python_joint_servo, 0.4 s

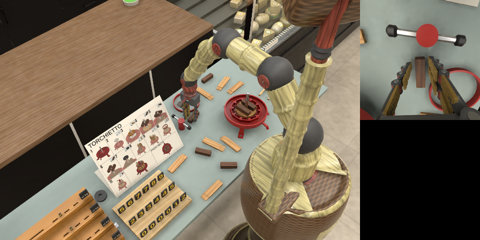R joints 3 44 37 69 0 30 73, 659 -33 35, 0 0 -100, 97 24 0, 40. Torso joints 418. Base. Camera -259 725 1415, 52 -39 -76, -65 -76 -5
arm.servo_j([0.053, 0.762, 0.654, 1.205, -0.002, 0.516, 1.273])
arm.gripper.move(0.040)
torso.move(0.418)
base.move(0.000, 0.000, 0.000)

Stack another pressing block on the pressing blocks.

arm.servo_j([0.053, 0.777, 0.654, 1.195, -0.003, 0.512, 1.283])
arm.gripper.move(0.013)
